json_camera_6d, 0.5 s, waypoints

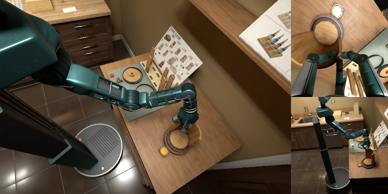R 193 139 786, -14 46 88, -58 -75 30, 14, tips 0 -20 153, 11 6 150, -11 7 150. Base. Camera 925, 12 -49 -86
{"arm": {"position": [0.193, 0.139, 0.786], "rotation": [-0.800, 0.468, -0.376, -0.583, -0.755, 0.301], "gripper": 0.014, "thumb": [0.000, -0.020, 0.153], "index": [0.011, 0.006, 0.150], "middle": [-0.011, 0.007, 0.150]}, "base": [0.000, 0.000, 0.000]}

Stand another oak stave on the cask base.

{"arm": {"position": [0.193, 0.139, 0.786], "rotation": [-0.800, 0.468, -0.375, -0.583, -0.755, 0.301], "gripper": 0.029, "thumb": [0.000, -0.023, 0.152], "index": [0.020, 0.011, 0.153], "middle": [-0.018, 0.010, 0.152]}, "base": [0.000, 0.000, 0.000]}
